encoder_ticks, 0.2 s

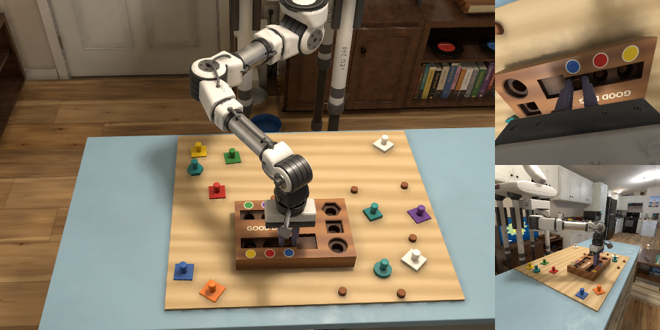R joints 51 94 -92 86 94 -88 35, 808 -75 62, 0 0 -100, 0 -100 0, 18. Torso joints 613. Base. Camera 1589 -194 1093, -71 2 -71, 3 100 0
2625,3117,996,3031,3120,1051,2451,18,613,0,0,2048

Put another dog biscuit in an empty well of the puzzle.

2625,3110,992,3032,3113,1056,2452,14,613,0,0,2048
